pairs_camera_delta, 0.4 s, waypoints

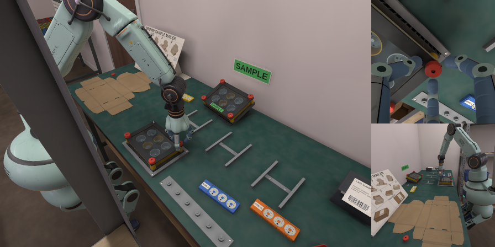R -25 78 871, 5 76 65, 82 34 -47, 40, tips 0 -28 147, 24 14 147, -25 14 147. Base. Camera 694, -4 -76 -65

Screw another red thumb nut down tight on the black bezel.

position x=+0 y=+0 z=+0 grip=-14 thumb thumb_x=+0 thumb_y=+8 thumb_z=+0 index index_x=-6 index_y=-3 index_z=+0 middle middle_x=+8 middle_y=-5 middle_z=+0 | base forward=+0 left=+0 turn_left=+0.0
